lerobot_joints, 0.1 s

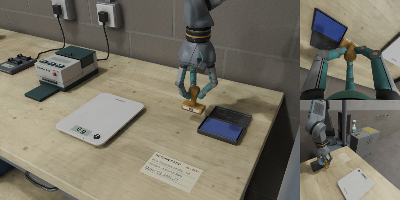R joints -62 26 90 -21 75 -49, 296 446 98, 0 0 -100, -1 100 0, 20, tips 0 -18 145, 16 10 145, -16 8 145. Torso joints 454. Camera -325 192 485, 72 46 -52, 52 -85 -3
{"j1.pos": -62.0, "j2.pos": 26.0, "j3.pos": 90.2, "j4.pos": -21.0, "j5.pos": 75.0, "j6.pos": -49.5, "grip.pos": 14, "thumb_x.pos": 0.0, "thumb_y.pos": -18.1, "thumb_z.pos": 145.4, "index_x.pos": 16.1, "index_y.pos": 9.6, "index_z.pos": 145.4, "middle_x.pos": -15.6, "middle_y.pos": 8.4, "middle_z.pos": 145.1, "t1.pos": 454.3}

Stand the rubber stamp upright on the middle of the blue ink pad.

{"j1.pos": -59.4, "j2.pos": 19.7, "j3.pos": 100.5, "j4.pos": -19.4, "j5.pos": 70.2, "j6.pos": -51.1, "grip.pos": 4, "thumb_x.pos": 0.0, "thumb_y.pos": -2.1, "thumb_z.pos": 137.4, "index_x.pos": -3.9, "index_y.pos": -3.4, "index_z.pos": 132.4, "middle_x.pos": 4.4, "middle_y.pos": -1.6, "middle_z.pos": 133.1, "t1.pos": 454.3}
